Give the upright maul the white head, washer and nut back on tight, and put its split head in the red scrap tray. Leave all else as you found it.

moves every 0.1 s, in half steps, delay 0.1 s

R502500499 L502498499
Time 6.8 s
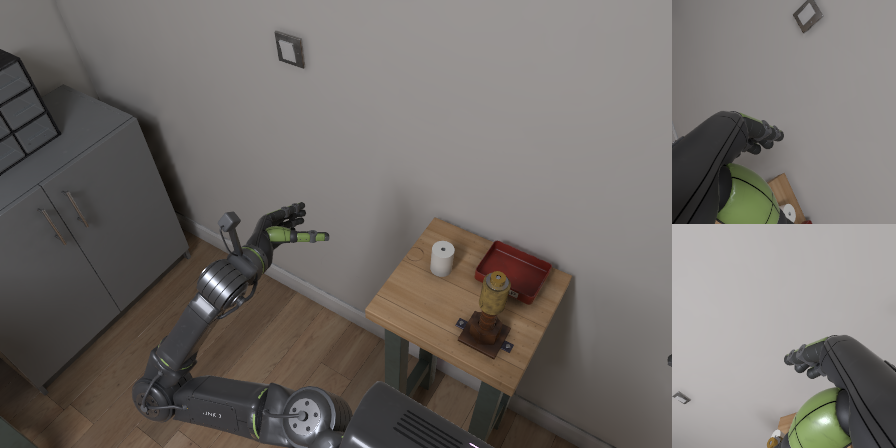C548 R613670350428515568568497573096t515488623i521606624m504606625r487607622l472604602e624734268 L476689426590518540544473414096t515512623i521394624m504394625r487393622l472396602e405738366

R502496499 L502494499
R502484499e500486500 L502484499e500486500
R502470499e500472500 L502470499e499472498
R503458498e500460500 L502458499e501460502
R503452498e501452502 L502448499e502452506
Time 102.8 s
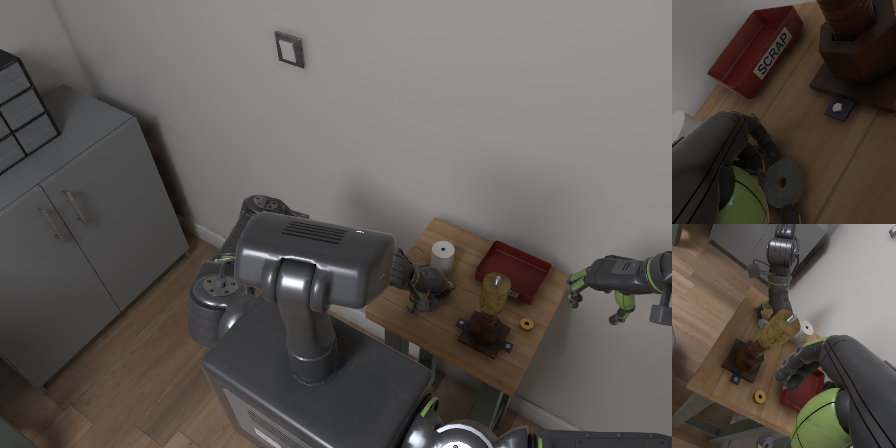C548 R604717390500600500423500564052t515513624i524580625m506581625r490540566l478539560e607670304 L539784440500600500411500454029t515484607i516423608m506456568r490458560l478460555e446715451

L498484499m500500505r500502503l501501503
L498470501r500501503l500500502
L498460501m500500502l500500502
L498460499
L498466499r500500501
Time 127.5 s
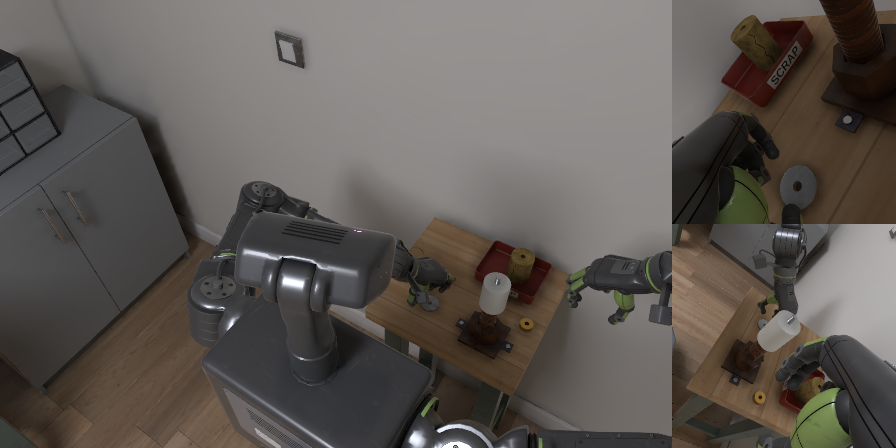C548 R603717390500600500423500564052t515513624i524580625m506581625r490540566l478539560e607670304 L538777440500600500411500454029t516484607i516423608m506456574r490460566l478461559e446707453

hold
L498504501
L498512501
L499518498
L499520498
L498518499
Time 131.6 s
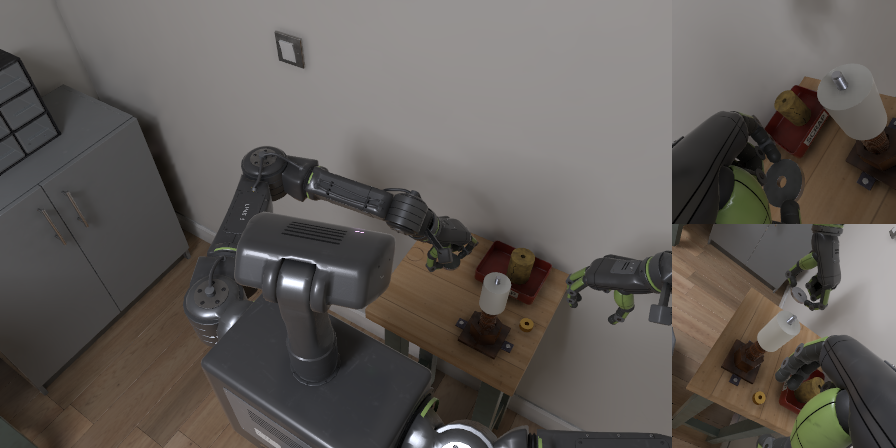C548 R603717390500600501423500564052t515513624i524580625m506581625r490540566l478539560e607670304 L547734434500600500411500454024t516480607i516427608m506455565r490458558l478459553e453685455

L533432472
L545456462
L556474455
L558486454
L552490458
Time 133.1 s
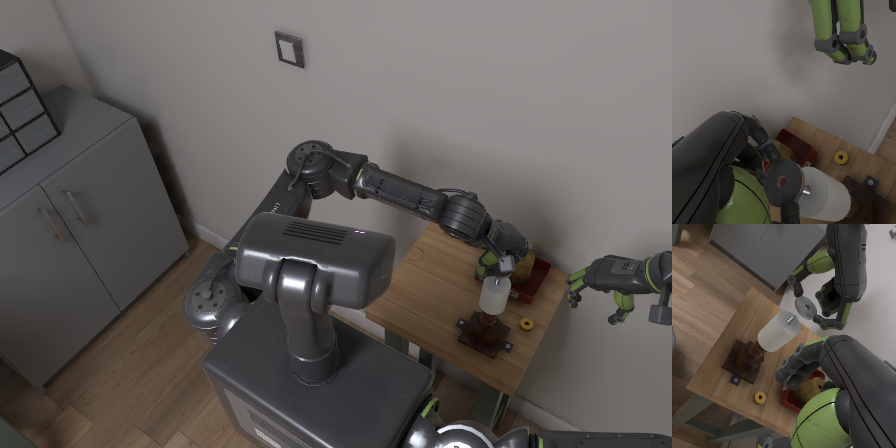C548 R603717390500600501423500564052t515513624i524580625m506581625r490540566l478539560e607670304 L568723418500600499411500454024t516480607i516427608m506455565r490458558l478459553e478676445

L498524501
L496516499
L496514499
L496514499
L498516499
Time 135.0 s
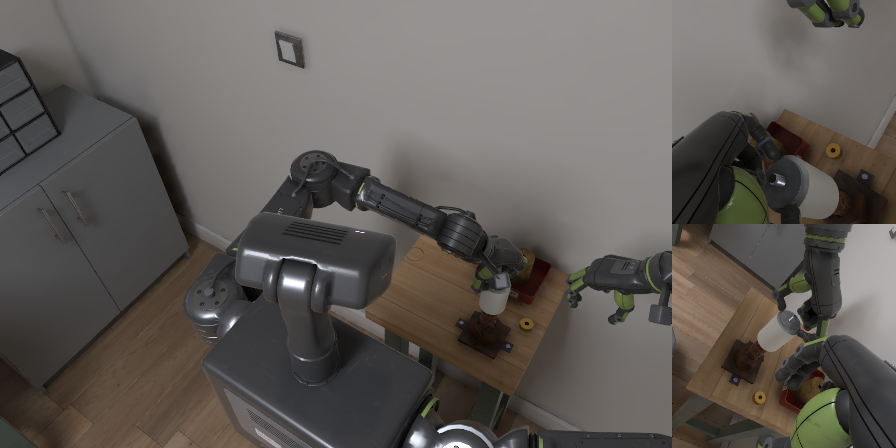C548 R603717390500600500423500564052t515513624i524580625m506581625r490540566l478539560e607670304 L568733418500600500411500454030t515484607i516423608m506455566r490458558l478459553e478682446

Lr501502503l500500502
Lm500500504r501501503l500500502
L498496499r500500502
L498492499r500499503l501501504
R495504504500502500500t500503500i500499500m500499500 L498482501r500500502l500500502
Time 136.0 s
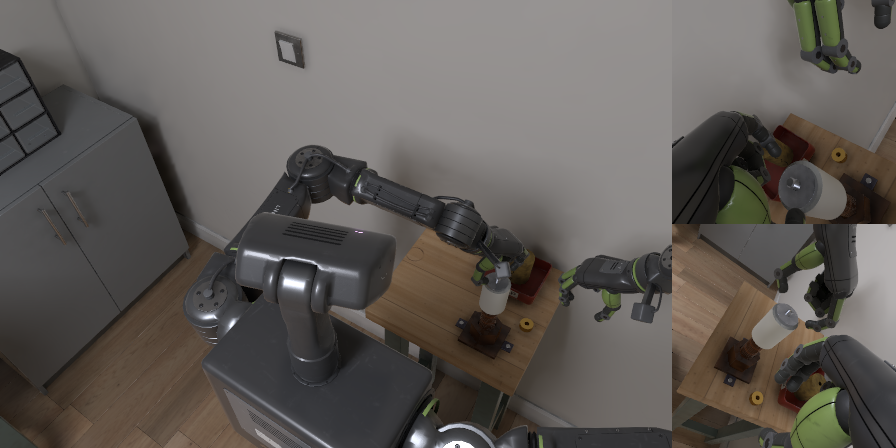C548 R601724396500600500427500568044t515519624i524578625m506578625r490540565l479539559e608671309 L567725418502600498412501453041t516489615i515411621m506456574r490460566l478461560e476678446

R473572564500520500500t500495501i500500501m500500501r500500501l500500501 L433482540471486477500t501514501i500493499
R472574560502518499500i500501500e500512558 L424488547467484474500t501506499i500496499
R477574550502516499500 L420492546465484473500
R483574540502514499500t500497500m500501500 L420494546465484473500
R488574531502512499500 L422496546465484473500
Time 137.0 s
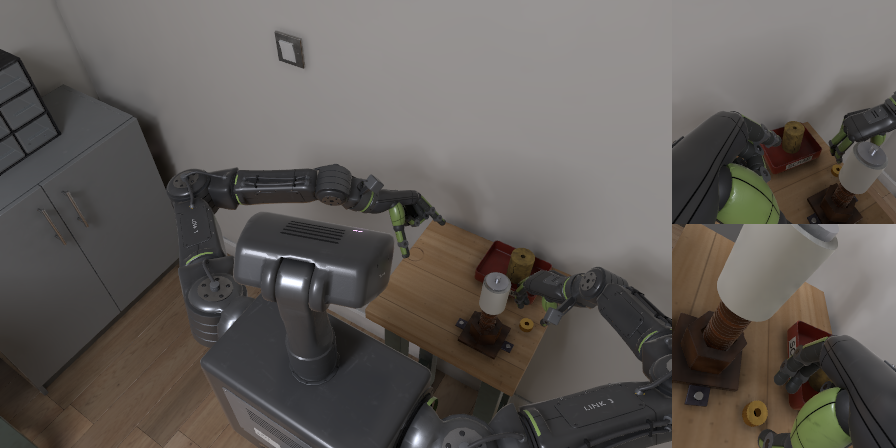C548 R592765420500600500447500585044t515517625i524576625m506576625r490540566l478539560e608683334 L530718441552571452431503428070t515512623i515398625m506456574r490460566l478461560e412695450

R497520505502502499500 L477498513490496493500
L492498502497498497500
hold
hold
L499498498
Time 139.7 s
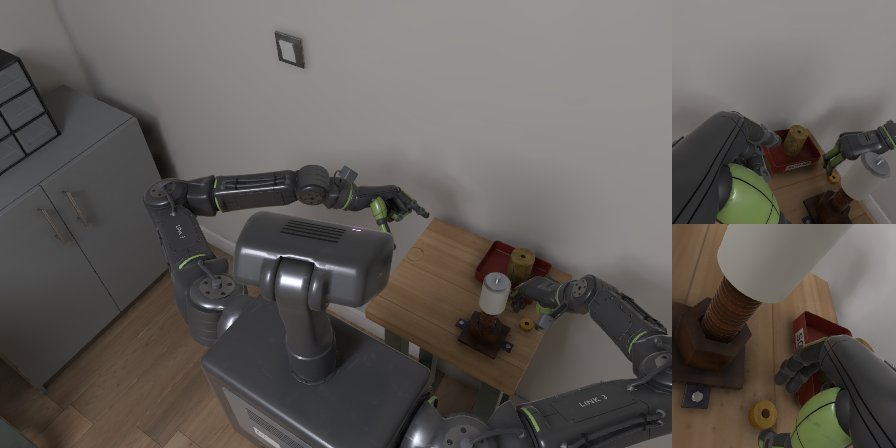C548 R592772421500600500449500586044t515517625i524576625m506576625r490540566l478539560e607687336 L524718445559562448434500425070t515512623i515398625m506456574r490460566l478461560e403696447

R501512498t500505499i500498500m500498499l500500499
R500518500t500503500i500497500m500497500l501500500
R500522500t500507499i500497500m500497499r500500499l501500499
R499524498t500499500i500501500m500501500r499500500l501500500
R499520496t500499500i500500501m500500501r500500501
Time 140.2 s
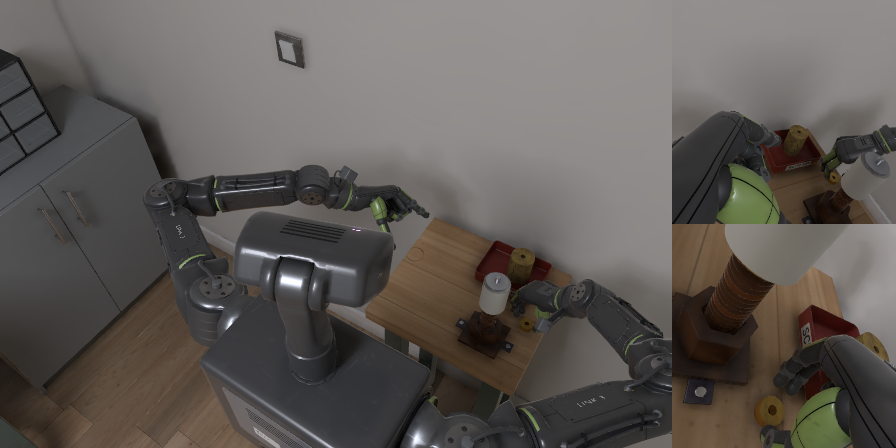C548 R592777421500600500449500586036t515522624i524573625m506573625r490540566l479539559e607690337 L524718445559562448434500425070t515512623i515398625m506456574r490460566l478461560e403696447

R499514496i500500501r500500501
R499508498i500499500m500499500
hold
hold
Rt500505500i500493500m500494500
Rt500511500i500488500m500488500
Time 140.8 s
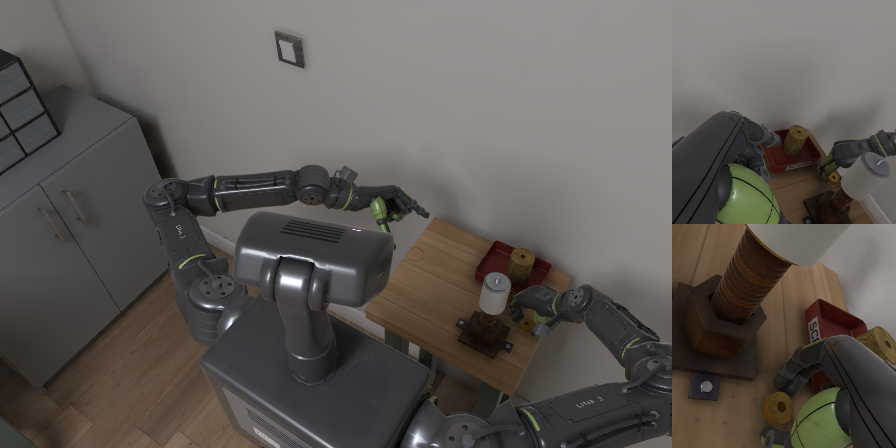C548 R592780421500600500449500586038t515521624i524573625m506573625r490540566l479539559e606693337 L524718445559562448434500425070t515512623i515398625m506456574r490460566l478461560e403696447

R499498498t500511500
Rt500504499i500498499m500499499r500500499
Rt501510497i499499498m500498498r500500497l500500498
Rt501516495i499496498m499495497
Ri499494498m499493497r500500497l501500497
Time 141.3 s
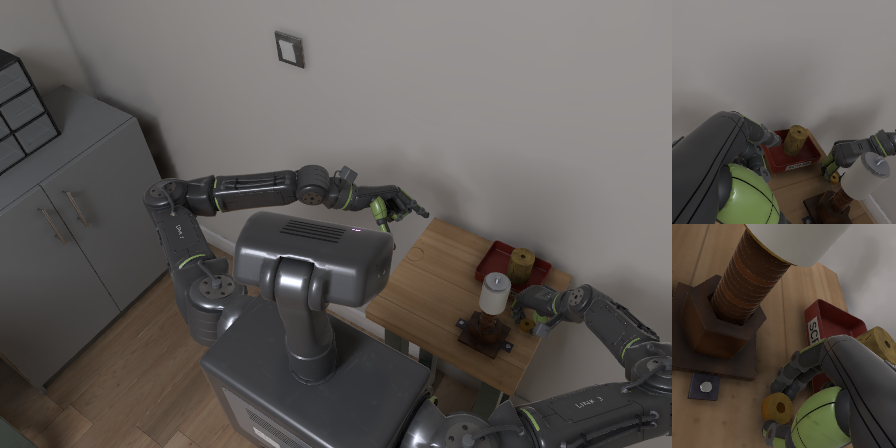C548 R592780421500600500449500586024t515527624i524565625m506567625r490540565l479539559e606693337 L524718445559562448434500425070t515512623i515398625m506456574r490460566l478461560e403696447

R499490498t501515496i499491498m500491497r500500497
R499482498r500500497l501500498
R499472498t501515496m500491497r500500497l500500498
R498466499r500500497l500500498
R498470499t501518495i499491498m499491497l500500498
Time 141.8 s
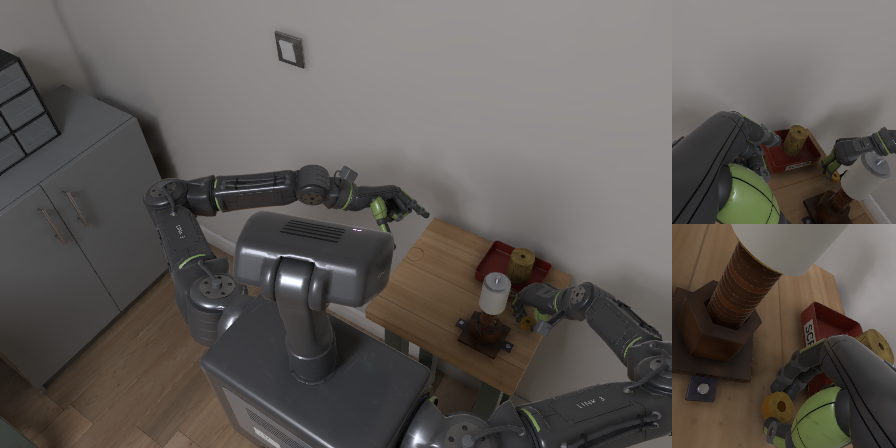C548 R592777421500600500449500586022t515528624i524565625m506566625r490540561l479539555e607691337 L524718445559562448434500425070t515512623i515398625m506456574r490460566l478461560e403696447

R499480498m500491497r500501497l500501498
R499488498l500501498
Re500492506
hold
Rr499501499l500501499
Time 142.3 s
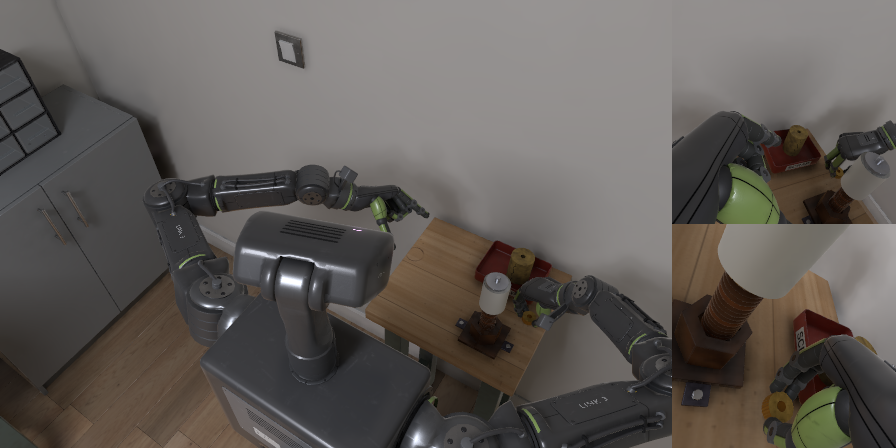C548 R592772421500600500449500586022t515529624i524565625m506566625r490541557l479540552e607687336 L524718445559562448434500425070t515512623i515398625m506456574r490460566l478461560e403696447

hold
hold
Rr500502499
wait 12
R498482499500490500500
R498462499499476498500t503517495i498491497
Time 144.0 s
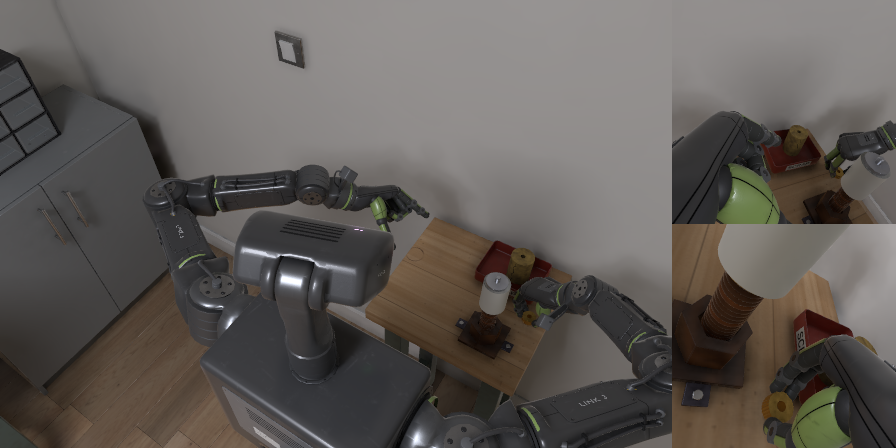C548 R592772421500600500448500585022t515529624i524565625m506566625r490543556l478541551e607687336 L524718445559562448434500425070t515512623i515398625m506456574r490460566l478461560e403696447

R497434497499458498500
R495412497500442500500
R493400496500432500500e489476534
R493394496500428500500e483466549
R491392498500428500500
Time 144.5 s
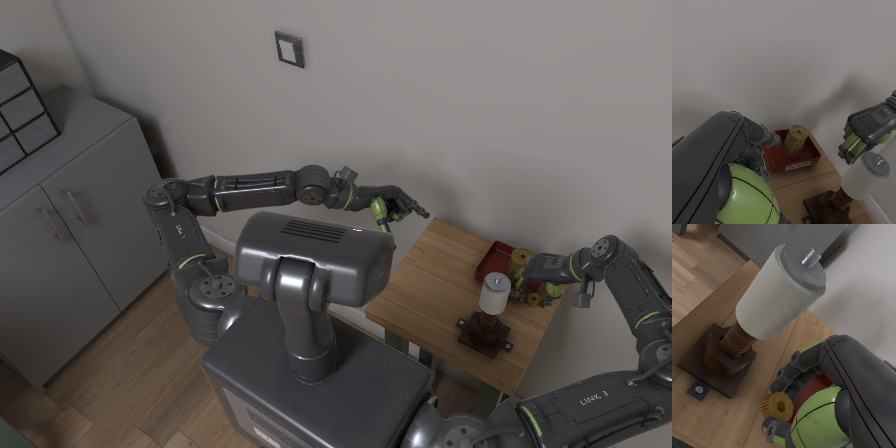C548 R591751421500600500414500550022t516528624i524565625m506566625r490543556l478541551e606684339 L525718445559562448434500425070t515512623i515398625m506456574r490460566l478461560e403696447

R489394497498426501500
R484406494498426499500
R475420493499428498500t501518494e463470565
R466436491498428499500e458470562
R457446489498426501500e458476556
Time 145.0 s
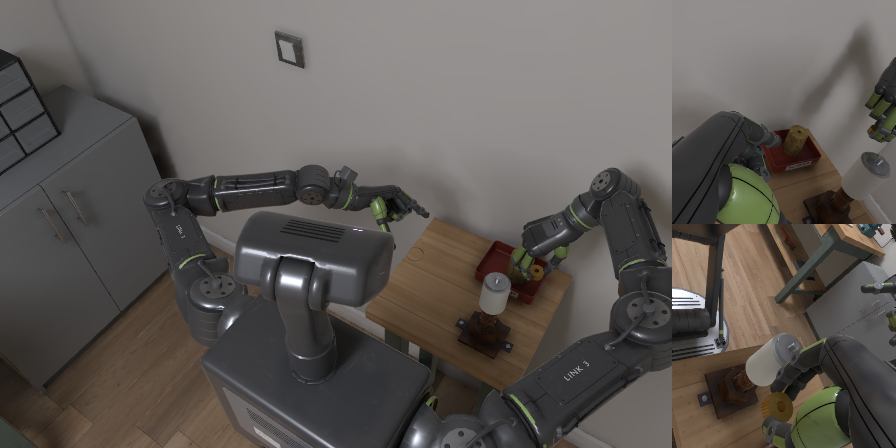C548 R587726420500600501401500483022t516528624i524565625m506566625r490543556l478541551e599676354 L524718445559562448434500425070t515512623i515398625m506456574r490460566l478461560e403696447

R453460489500426500500e462482548
R449472488499428498500e464484542
R446484486498430499500e465486537
R446494486498438501500e471490529
R457500489500454500500e479492521
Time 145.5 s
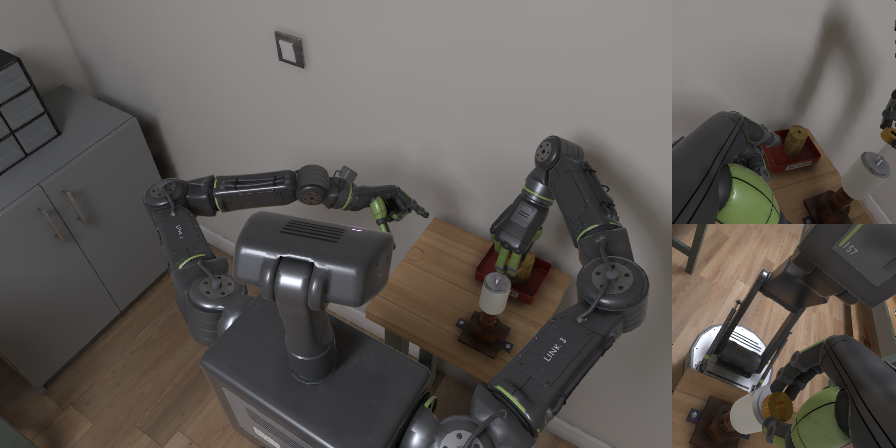C548 R573718418500600500435500424022t516529624i524565625m506566625r490543556l478541551e589670365 L524718445559562448434500425070t515512623i515398625m506456574r490460566l478461560e403697447

R472500491500470500500t500517495e484490515
R488498493500484500500
hold
hold
hold
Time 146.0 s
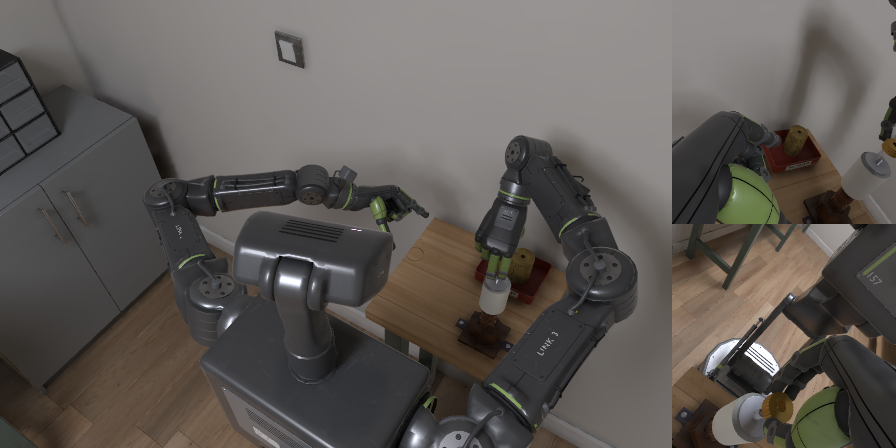C548 R568718417500600500451500413022t515528624i524564625m506566625r490543556l478541551e586668368 L524718445559562448434500425070t515512623i515398625m506456574r490460566l478461560e403697447

hold
R501500496
hold
hold
R501498496
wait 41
Rt502518495i499492498
hold
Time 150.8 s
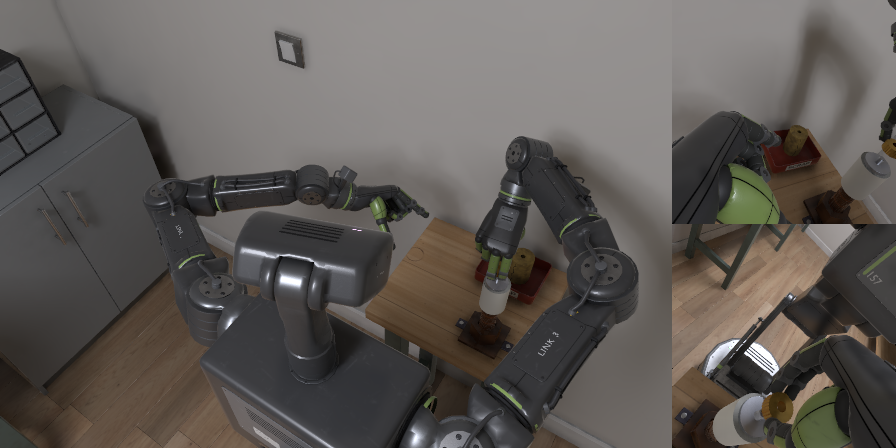C548 R568719417500600500451500413022t515528624i524564625m506566625r490543556l478541551e586668368 L524718445559562448434500425070t515512623i515398625m506456574r490460566l478461560e403696447

hold
hold
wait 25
R501504498
R501510498
R501516498
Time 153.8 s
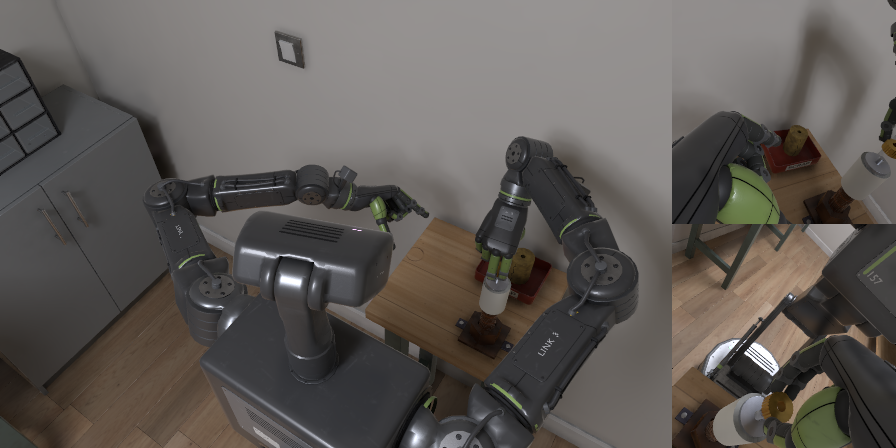C548 R568719417500600500451500413022t515529624i524565625m506566625r490543556l478541551e586668368 L524718445559562448434500425070t515512623i515398625m506456574r490460566l478461560e403696447

R501518498
R501516498
R501512498
R501510496
R501510496
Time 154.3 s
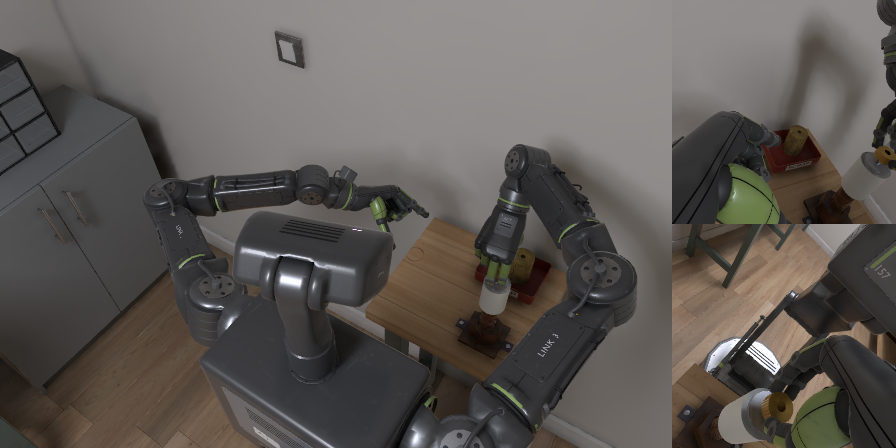C548 R568724417500600500451500413022t515529624i524565625m506566625r490543556l478541551e587671368 L524718445559562448434500425070t515512623i515398625m506456574r490460566l478461560e403696447

R501506496
R499504498
hold
hold
hold
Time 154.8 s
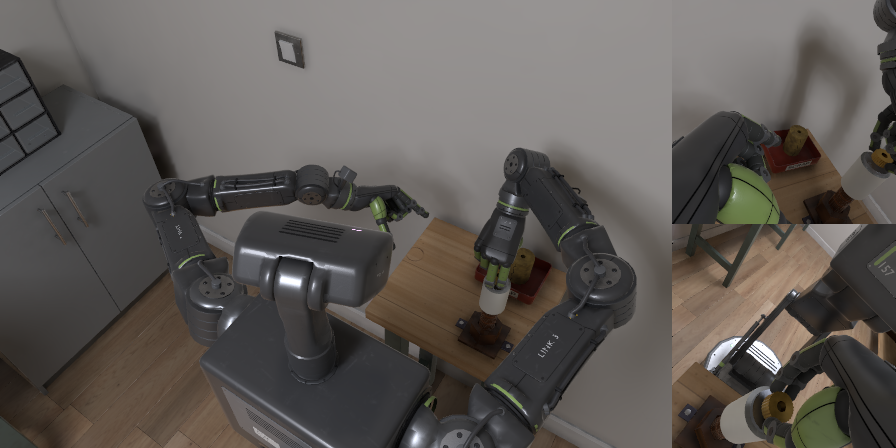C548 R568726417500600500451500413022t515529624i524565625m506566625r490543556l478541551e587672368 L524718445559562448434500425070t515512623i515398625m506456574r490460566l478461560e403696447

hold
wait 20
R501502496500508500500
R501502496500548500500e517496480
R501502496500590500500
R503502495502610499500
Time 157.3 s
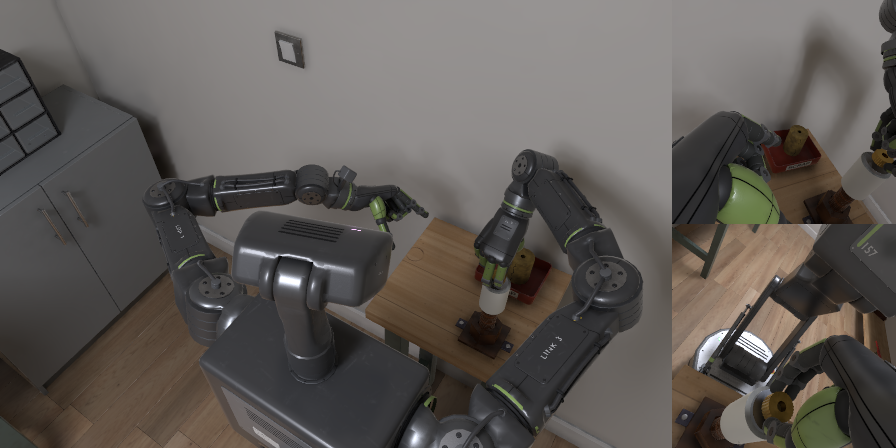C548 R568726417500600500431500428022t515529624i524565625m506566625r490543556l478541551e589671366 L524718445559561448434500425070t515512623i515398625m506456574r490460566l478461560e403697447

R503502495502614501500e555496417
R501500496501614502500
R499500496501614502500e541482405
R499502498502614499500
R501502496502612499500e517460414
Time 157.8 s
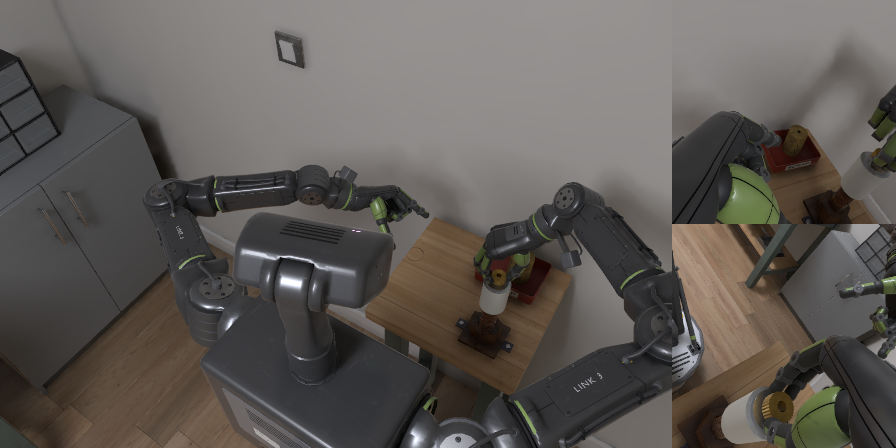C548 R568726417501600500403501525022t515529624i524564625m506566625r490543556l478541551e602669344 L524718445559562448434500425070t515512623i515398625m506456574r490460566l478461560e403697447

R501500496502602501500
R499500496502590501500e487438456
R498502499501576502500
R498502499501560502500e463426496
R497502497500546500500
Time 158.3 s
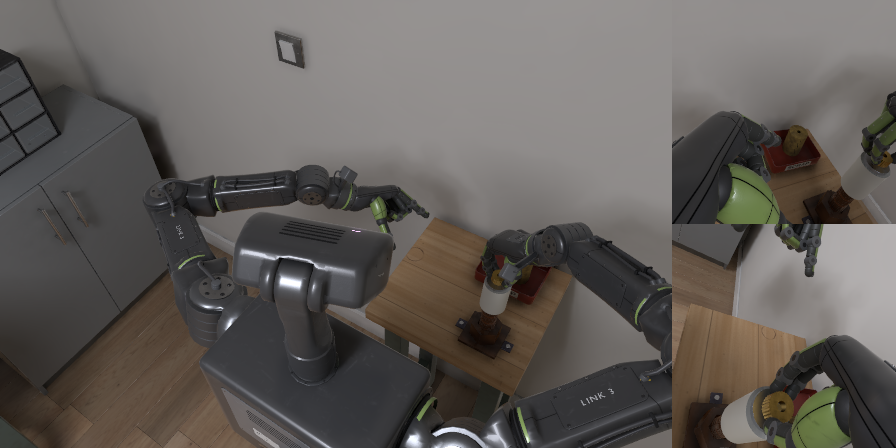C548 R568726417500600500455500590022t515529624i524564625m506566625r490543556l478541551e601654328 L524718445559562448434500425070t515512623i515398625m506456574r490460566l478461560e403696447

R499500496500542500500
R501500496500542500500e453440518
R501502496498540499500e469464515
R499502496498544501500e479480514
R501502496500548500500e491496513
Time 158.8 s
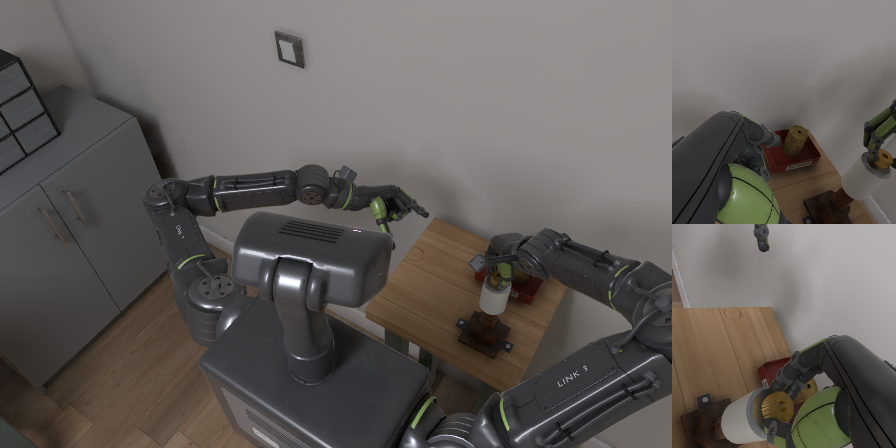C548 R567726417500600500494500600022t515529624i524564625m506566625r490543556l478541551e590637331 L524718445559562448434500425070t515512623i515398625m506456574r490460566l478461560e403696447

R501502498500550500500e508514512
R502502499500552500500e515526516
R499502498500560500500e519534528
R499502498500582500500e519548551
R502502499500602500500e499538575
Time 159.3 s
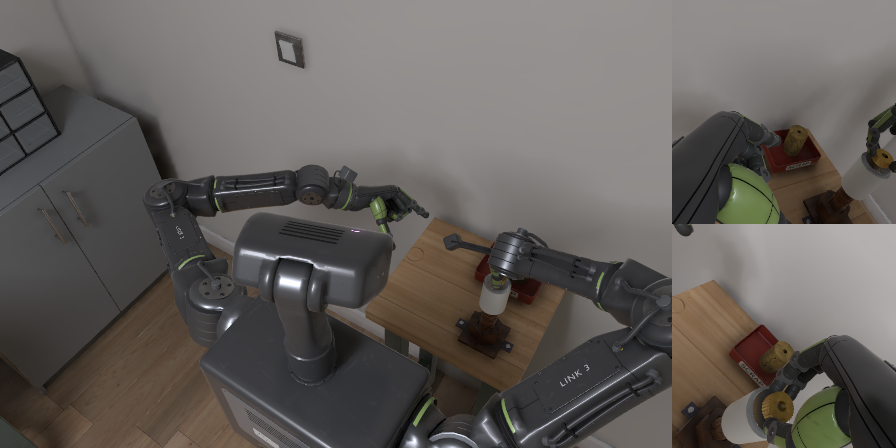C548 R567726417500600500554500584022t515529624i524564625m506566625r490543556l478541551e592644338 L524718445559562448434500425070t515512623i515398625m506456574r490460566l478461560e403697447

R500502500498610501500
R498502499498612501500
R499502498498612501500e440500586
R499502498498614501500
R501502496498614501500t503518494e469542572
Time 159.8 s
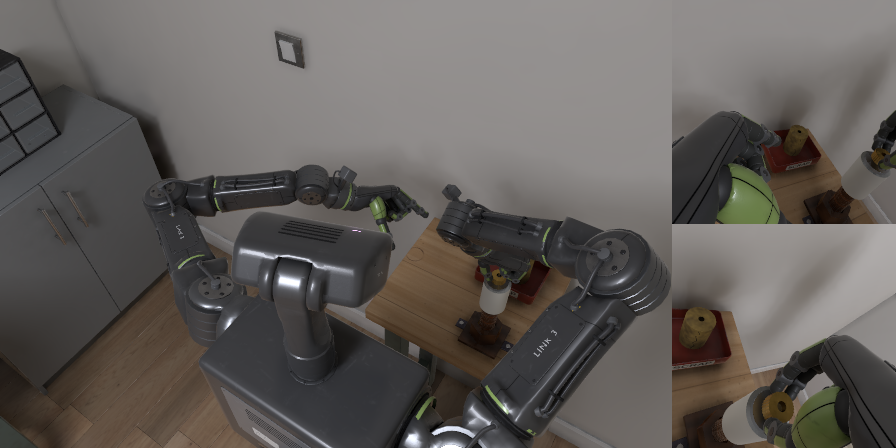C548 R568726418500600501600500506022t514529624i524564625m506566625r490543556l478541551e582644356 L524718445559562448434500425070t515512623i515398625m506456574r490460566l478461560e403697447

R501502496498602501500t502512496i499495498m500494498
R499502496499560502500t501503500i500499500m500499500
R497502497499524502500t500499500i500502500m500502500
Rt500497500i500504500m500504500
R498500494498502501500t501495500i500507500m500506500r500500501l500500501
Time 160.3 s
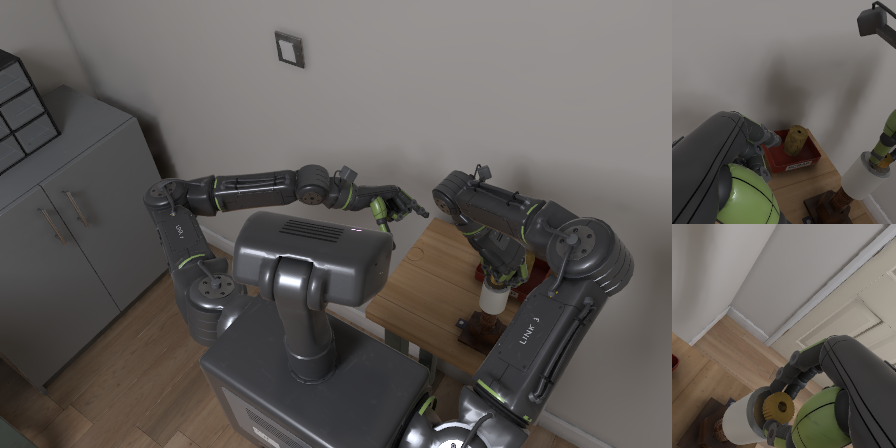C548 R568726418500600501585500448025t514527624i524566625m506568625r490543556l478541551e577651367 L524718445559562448434500425070t515512623i515398625m506456574r490460566l478461560e404697447

Rt501494500i500507500m500506500r500498504
Rt501496500i500504500m500502500r500499503l501498505
Rr500498506l500499503
Rr500499505l501497504
Rr500500504l501498503
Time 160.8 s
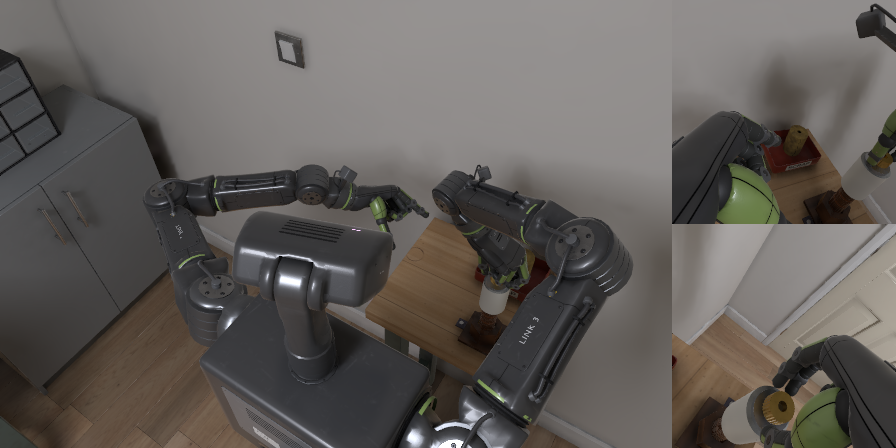C548 R568726418500600500585500448036t515521624i524572625m506573625r490541561l478540555e577651368 L524718445559562448434500425070t515512623i515398625m506456574r490460566l478461560e403697447

Rr500500502l501499503
Rr500500502
hold
Rr500500502l500501501
hold
hold
Rl500500501
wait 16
R501498496500452500500
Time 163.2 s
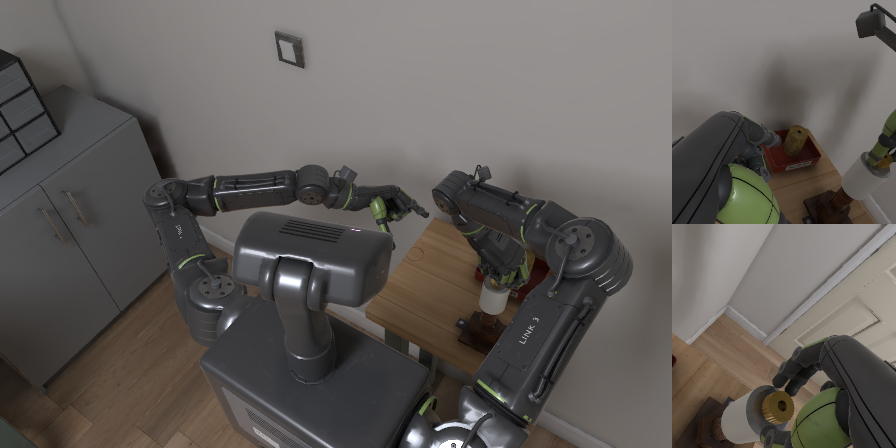C548 R568726417500600500585500448036t515521624i524572625m506572625r490541566l479539560e577651368 L524718445559562448434500425070t515512623i515398625m506456574r490460566l478461560e403697447

R500496494500404500500
R502494491500388500500e542478438
R502498493500388500500e548486428
R501498496500388500500
R499498498500388500500e562516413
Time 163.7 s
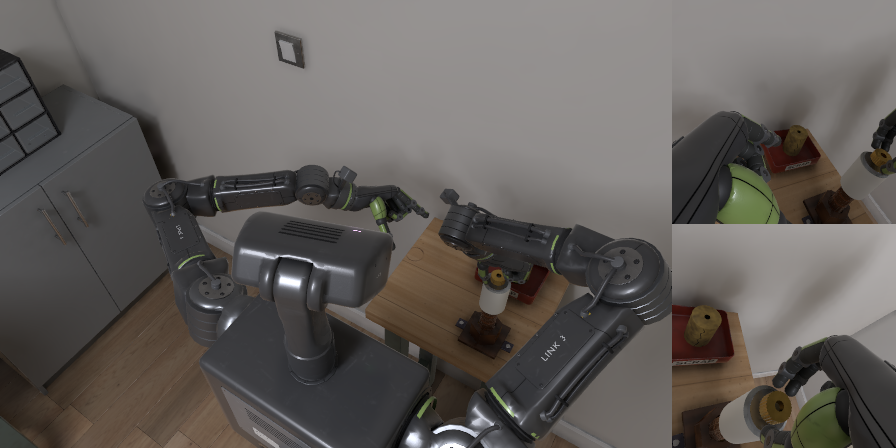C548 R568726417500600499594500534036t515521624i524572625m506572625r490541566l479539560e586647355 L524718445559562448434500425070t515512623i515398625m506456574r490460566l478461560e403697447

R499498498500390500500
R499498498500394500500e552532414
R501498498501406502500e535522427
R501498498501420502500
R501498498502428499500
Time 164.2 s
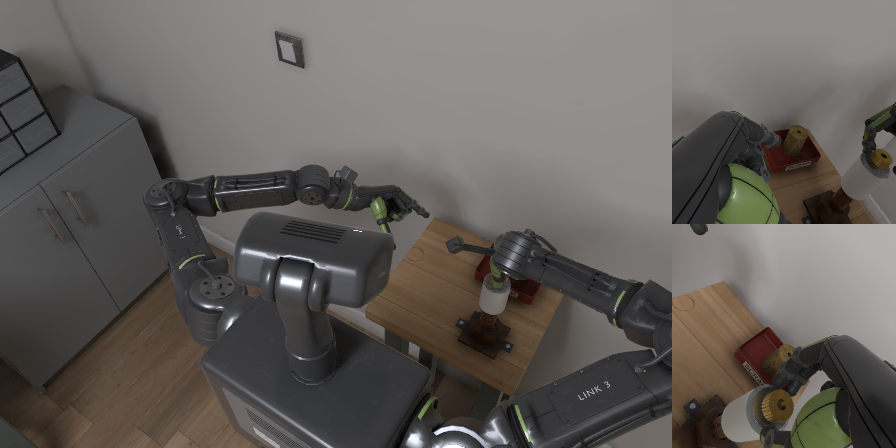C548 R567726417500600499524501597036t515521624i524572625m506572625r490541566l479539560e600653332 L525718445559562448434500425070t515512623i515398625m506456574r490460566l478461560e403696447

R501498498502430499500
R502498499500430500500e521548486
R502498499500432500500e526572495
R501498498500428500500e525592507
R501498498500422500500e515586525
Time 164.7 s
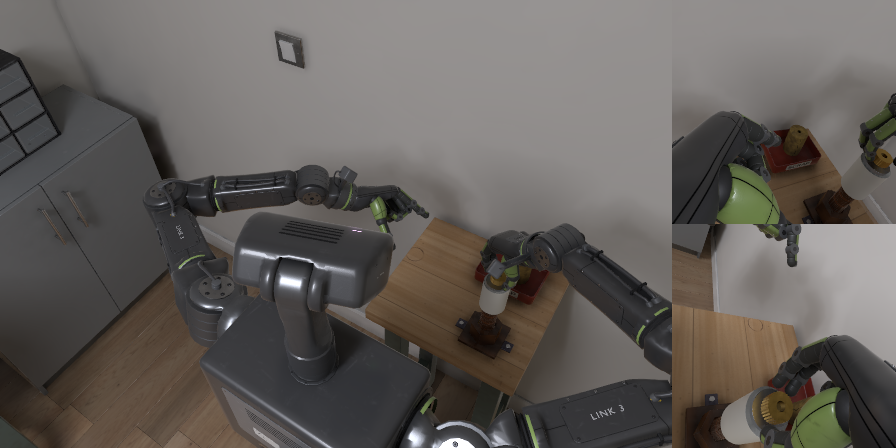C548 R568726417500600500459500591036t515521624i524572625m506572625r490541566l479539560e606665326 L524718445559562448434500425070t515512623i515398625m506456574r490460566l478461560e403697447

R501500498500416500500
R499500498501404498500
R498498499501394498500
R498498499500388500500e470518596
R498500499500386500500
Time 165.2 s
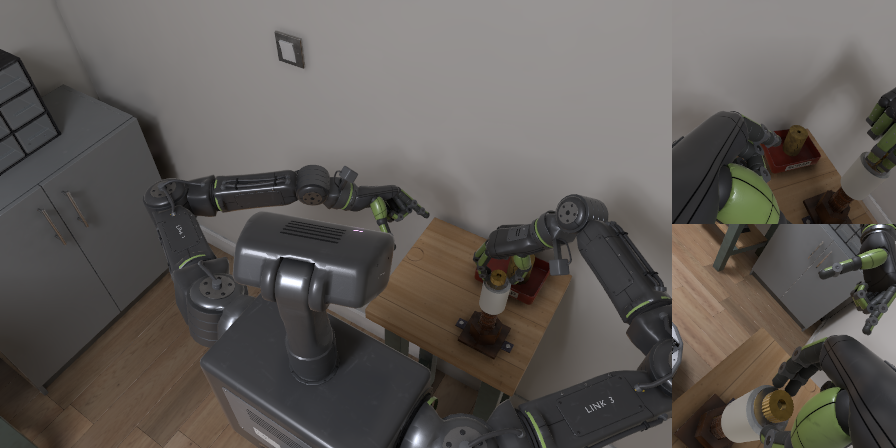C548 R568726417500600500401500515036t515521624i524572625m506572625r490541566l479539560e604682344 L525718445559562448434500425070t515512623i515398625m506456574r490460566l478461560e403697447

R498500499499386498500e450502600
R499498496499386498500
R499498496501386496500e440472586
R499500498501388496500t500503500i500497500m500497500e437440568
R501496498499426496500t500508500i500491500m500492500e453446541
